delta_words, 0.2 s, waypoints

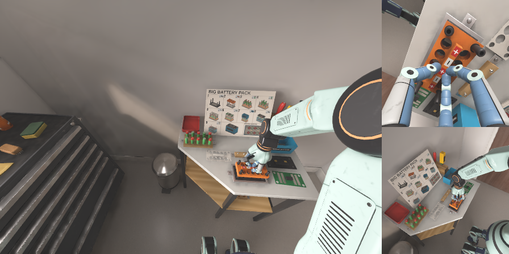R 308 603 302, -1 100 -10, 6 10 99, 7, tips 0 -17 147, 6 6 145, -7 6 144. Base. Camera 682, 0 72 69, 100 0 0

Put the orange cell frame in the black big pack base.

R down 10 tipaway 1 close 7t500511496i493494495m506493496 B500501500
